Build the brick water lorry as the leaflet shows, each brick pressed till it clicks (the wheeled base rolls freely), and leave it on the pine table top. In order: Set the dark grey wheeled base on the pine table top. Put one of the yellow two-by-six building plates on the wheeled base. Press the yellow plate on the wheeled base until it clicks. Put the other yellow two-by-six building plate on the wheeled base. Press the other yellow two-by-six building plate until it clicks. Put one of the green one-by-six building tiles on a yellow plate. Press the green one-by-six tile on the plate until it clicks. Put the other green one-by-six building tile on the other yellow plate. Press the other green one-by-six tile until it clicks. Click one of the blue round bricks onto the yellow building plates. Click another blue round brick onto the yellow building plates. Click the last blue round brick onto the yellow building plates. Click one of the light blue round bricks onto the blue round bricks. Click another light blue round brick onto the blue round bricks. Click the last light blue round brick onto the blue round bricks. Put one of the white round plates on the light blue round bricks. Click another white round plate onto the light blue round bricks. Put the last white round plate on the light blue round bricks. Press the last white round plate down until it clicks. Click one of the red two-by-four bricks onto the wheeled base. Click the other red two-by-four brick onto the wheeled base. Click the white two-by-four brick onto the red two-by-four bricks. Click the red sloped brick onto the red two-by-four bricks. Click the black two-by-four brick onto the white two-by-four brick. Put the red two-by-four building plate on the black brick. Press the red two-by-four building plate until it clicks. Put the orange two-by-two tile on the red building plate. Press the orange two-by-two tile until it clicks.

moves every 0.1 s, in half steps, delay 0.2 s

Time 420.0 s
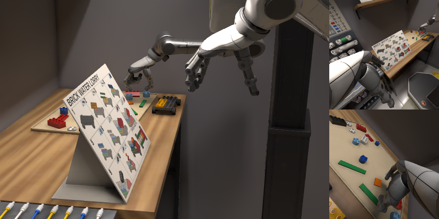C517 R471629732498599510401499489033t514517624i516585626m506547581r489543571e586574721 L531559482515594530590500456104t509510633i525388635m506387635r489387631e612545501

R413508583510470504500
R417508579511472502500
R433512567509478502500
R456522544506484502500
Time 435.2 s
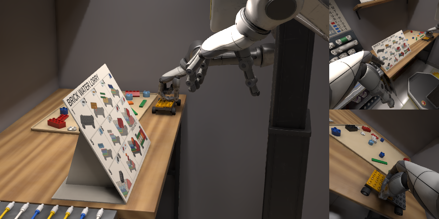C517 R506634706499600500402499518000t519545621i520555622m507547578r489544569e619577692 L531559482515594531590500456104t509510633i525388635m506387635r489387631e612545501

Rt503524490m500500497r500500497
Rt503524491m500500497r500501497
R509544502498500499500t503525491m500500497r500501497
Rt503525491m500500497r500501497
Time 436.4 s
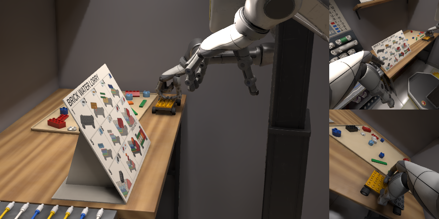C517 R505631706500600501401500516015t516529622i518573624m507547575r489543570e619577694 L531559482515594530590500456104t509510633i525388635m506387635r489387631e612545501

R385504482511452502500m500500503
R387514480511452502500
R405522483510458501500
R437532490507468501500
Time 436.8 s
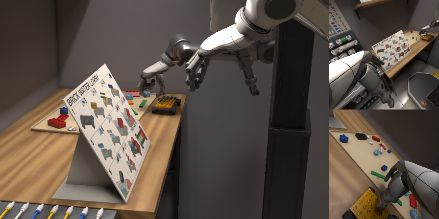C517 R485629703498600508401499488020t515525622i517577624m506547580r489544571e600578709 L531559482515594530590500456104t509510633i525388635m506387635r489387631e612545500

R469530496503482503500
R491518498500492503500
hold
hold
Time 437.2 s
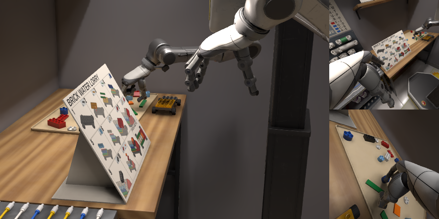C517 R469634701496599514406501465020t515525622i517577624m507547580r489544571e583578717 L531559482515594530590500456104t509510633i525388635m506387635r489387631e612545501

hold
hold
hold
hold
R502518501t501504500i501496500
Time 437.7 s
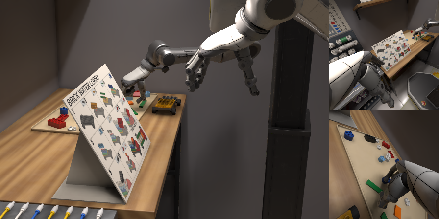C517 R469635700495599513407500464020t515525622i517577624m507547580r489544571e583578717 L531559482515594530590500456104t509510633i525388635m506387635r489387631e612545501

R500534503t501505500i501495500
R500540503t501505500i500495500
R500534503t501505500i500495500
R502524501t501505500i500495500
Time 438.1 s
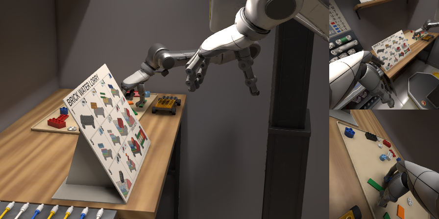C517 R469639700495599513407500464015t516529623i518573624m507547580r489544571e582579716 L531559482515594530590500456104t509510633i525388635m506387635r489387631e612545501

R503514500t501505500i501495500
R504508501t501506500i501494500
R504506501t501505500
Rt501505500i500495500
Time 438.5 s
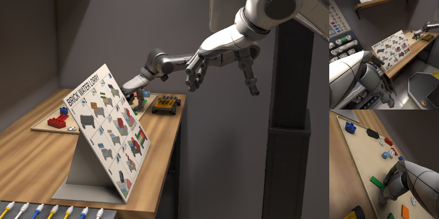C517 R468643700495599513407500464006t517535622i518567624m507547580r489544571e582580715 L531559482515594530590500456104t509510633i525388635m506387635r489387631e612545501

Rt500502499i500499499
Rt500504498i500497498m500500499r500500499
Rt501505498i501496498m500500497r500500497
Rt500505499m500500496
Rt500504499r500500497
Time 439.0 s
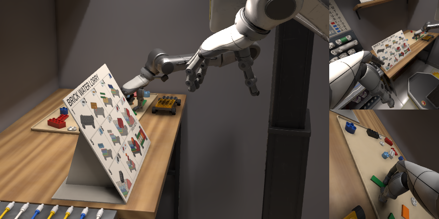C517 R468643700495599513407500464002t518538622i519565623m507547580r489544571e582580715 L531559482515594530590500456104t509510633i525388635m506387635r489387631e612545501

Rt500504499m500500497r500500497
Rm500500497
hold
Rm500501498r500501498
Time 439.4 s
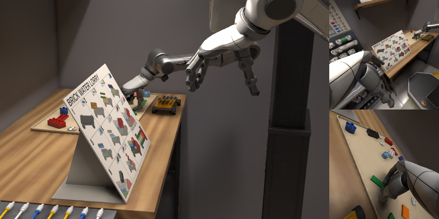C517 R468643700495599513407500464001t518538622i519564623m507547575r489544567e582580715 L531559482515594530590500456104t509510633i525388635m506387635r489387631e612545501

R504498501
R504488501
R502476501499502502500
R503462503497506500500t500506498i500495498
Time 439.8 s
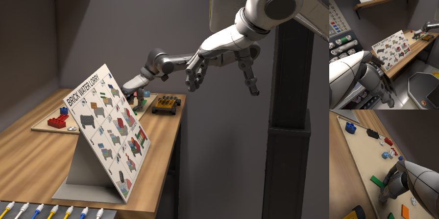C517 R469642700495599513407500464001t518538622i519564623m507548573r489545565e582580715 L531559482515594530590500456104t509510633i525388635m506387635r489387631e612545501

R512444505494520500500t500505498m500500498r500501498
R526432507490534502500t500503499i500497499
R558450516486544504500t500504499m500500499r500500499
R589478525485548502500i501496499e577516437
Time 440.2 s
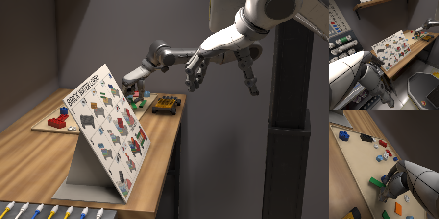C517 R470632701495599511404498473001t518538622i519564623m507548572r489545563e584579715 L531559482515594530590500456104t509510633i525388635m506387635r489387631e612545501

R601498530486546504500t500505498i501495498m500500499
R595506528487544502500t500506498i501494498m500500498r500501499
R574512519490534502500t500507497i501493497m500501498r500501498
R549518514494522500500t500508497m500501498
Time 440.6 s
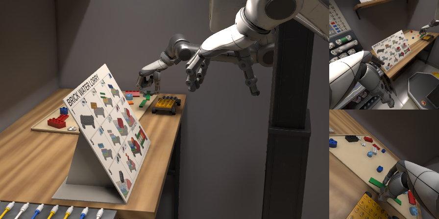C517 R488627705495600501400495507001t518539622i519564624m507548571r489545563e602581703 L531559482515594530590500456104t509510633i525388635m506387635r489387631e612545501

R525516508t500507497r500501498
Rt500505498i501495497
R504504501t500503499i501497498m500499501r500500501
Rt500503499m500499502r500499502
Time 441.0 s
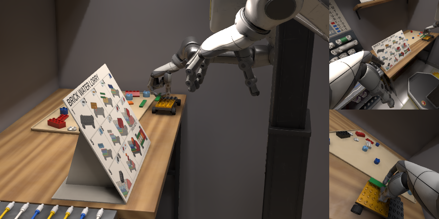C517 R496629708494600498402495521002t518539622i519564624m507549568r489546561e613580693 L531559482515594530590500456104t509510633i525388635m506387635r489387631e612545501

Rt500503499m500499503r500499503
Rt500503499i500497499r500499502
hold
hold
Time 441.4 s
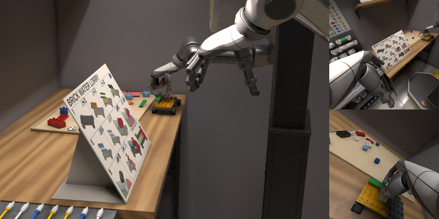C517 R496629708494600498402495521001t518539622i519564623m507548571r489546563e613580693 L531559482515594530590500456104t509510633i525388635m506387635r489387631e612545501

R503508500498506499500
R506516500500510497500
R506516500
R504512501
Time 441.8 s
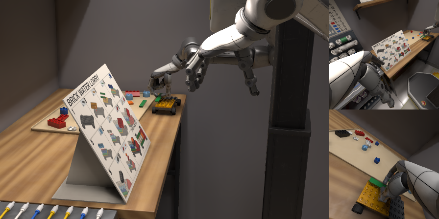C517 R496630707495600497403496524001t518539622i519564623m507548571r489545563e612581692 L531559482515594530590500456104t509510633i525388635m506387635r489387631e612545501

R502510501
hold
R502504501
hold
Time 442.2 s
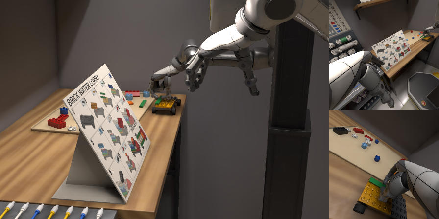C517 R496632707496600498403496525001t518539622i519564623m507548571r489545563e612582690 L531559482515594530590500456104t509510633i525388635m506387635r489387631e612545501

hold
R504506501
R504510501
R502508501
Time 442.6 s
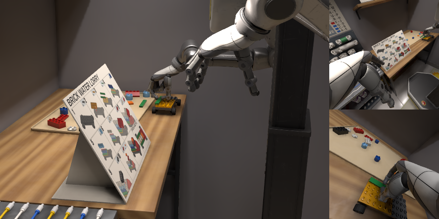C517 R496633707496600498403496525001t518539622i519564623m507548571r489545563e612582690 L531559482515594530590500456104t509510633i525388635m506387635r489387631e612545501

Rt500504499i501496499
R504506501t500505498i501495498
R507506501t500506498i501494498m500500499r500501499
Rt500506498i501493497m500501498r500501498
